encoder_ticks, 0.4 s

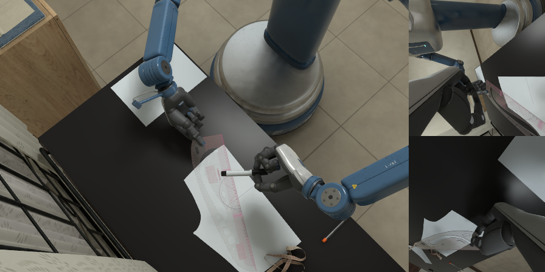R joints 27 9 -44 90 57 -73 133, 642 215 84, -1 99 -15, 0 -15 -99, 0, tips 22 60 175, 24 75 178, 9 64 89, -14 61 79, -31 59 72. L joints 101 81 -129 99 -22 57 0, 612 421 200, 64 -55 -54, 70 71 11, 6, tips 25 -47 154, 25 -82 157, 9 -65 86, -14 -62 77, -32 -61 70. Torso joints 429. Camera 894 559 1394, -20 -25 -95, -74 67 -2
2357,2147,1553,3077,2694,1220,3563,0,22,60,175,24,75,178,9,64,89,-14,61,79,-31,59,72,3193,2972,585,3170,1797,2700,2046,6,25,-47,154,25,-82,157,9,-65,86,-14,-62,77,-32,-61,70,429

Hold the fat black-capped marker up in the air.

2356,2149,1545,3074,2685,1227,3567,0,28,105,150,34,26,147,9,64,89,-14,62,79,-30,59,72,3193,2971,585,3170,1798,2701,2046,0,27,-62,147,28,-70,150,9,-64,88,-14,-61,79,-31,-59,72,428
